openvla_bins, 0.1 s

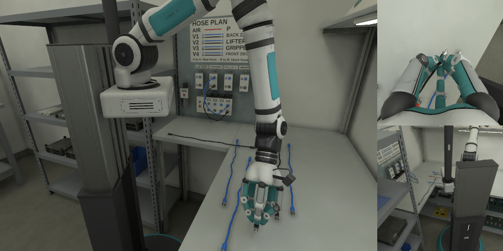R 187 250 560, -19 97 -14, -77 -6 64, 11, tips 0 -13 147, 13 -4 147, 8 10 147, -8 12 147, -14 -5 147. Base. Camera 530, -2 -93 -37

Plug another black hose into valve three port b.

128 128 128 128 128 128 16 128 128 128 128 128 128 128 128 128 128 127 128 128 128 128 128 128 128
